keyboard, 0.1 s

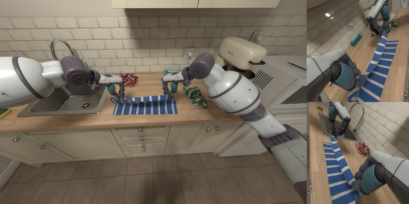R 86 404 477, -6 100 5, -73 -8 68, 0, tips 22 43 154, 30 63 155, 5 61 154. L -197 401 455, 5 100 8, -59 9 -80, 0, tips 21 -47 154, 29 -65 156, 6 -65 155. Base. Head -5 45. Camera 1448, 0 71 71, 100 0 0

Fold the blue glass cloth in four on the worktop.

R> r12 w3 i1 j1 L> r12 w3 i1 l1
